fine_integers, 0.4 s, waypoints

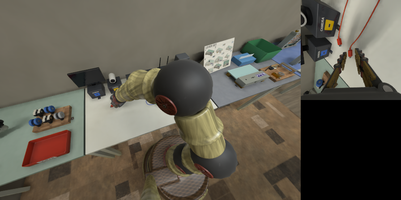R 506 359 63, 42 34 -84, -64 -54 -54, 30. Base. Camera 43 179 746, 53 -12 -84, -22 -98 0
50559,35882,6277,-23637,11012,-3320,2988,0,0,0

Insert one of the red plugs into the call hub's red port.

51078,36406,5300,-23580,11071,-3244,2988,-23,-18,0
